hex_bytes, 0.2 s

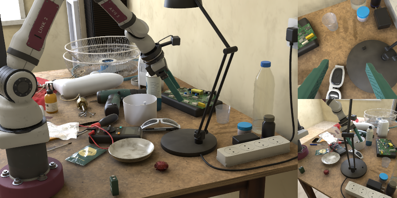R 75 428 1231, 49 85 18, 6 18 -98, 70. Camera 584, -1 34 94, 100 4 0

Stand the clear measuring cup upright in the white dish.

8CC6E19E47DA8776FA200
